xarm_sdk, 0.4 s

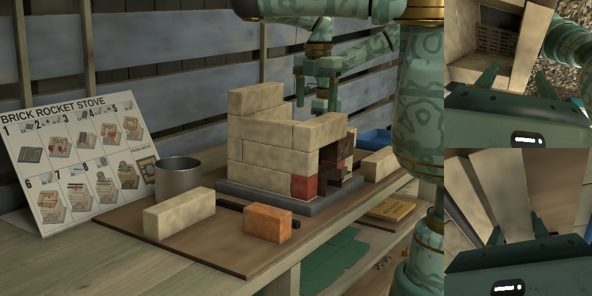R 497 -298 93, -1 1 -100, 1 -100 -1, 49. L 350 43 263, 0 0 -100, -100 0 0, 76. Base. Camera -297 1232 528, 60 -75 -27, -78 -62 0
right.set_servo_cartesian([497.2, -298.3, 93.0, -179.6, 0.6, 0.5])
right.set_gripper_position(378)
left.set_servo_cartesian([349.7, 43.0, 263.3, -179.9, 0.2, -89.9])
left.set_gripper_position(587)
base.move(0.0, 0.0, 0.0)

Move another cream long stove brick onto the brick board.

right.set_servo_cartesian([512.1, -310.9, 70.5, -179.7, 0.2, 0.5])
right.set_gripper_position(298)
left.set_servo_cartesian([334.9, -1.4, 255.3, -180.0, -0.1, -90.0])
